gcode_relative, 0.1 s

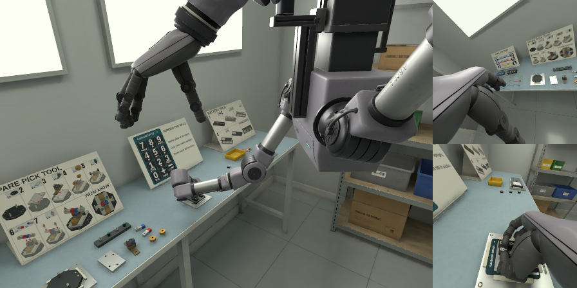R 499 -370 28, 29 -35 -89, -78 -63 -1, 4, tips 15 32 109, 22 58 110, 5 44 66, -12 41 59, -28 39 53. L 411 317 631, 0 0 -100, -100 0 0, 96, tips 15 12 123, 26 -105 124, 5 -106 125, -16 -106 122, -40 -102 103. Base. Camera 306 742 759, 5 -92 -39, -100 -4 -3

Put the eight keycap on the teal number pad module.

T1 G91 G1 X0.0 Y-0.4 Z-1.6 A0.0 B0.0 C0.0 S0.0
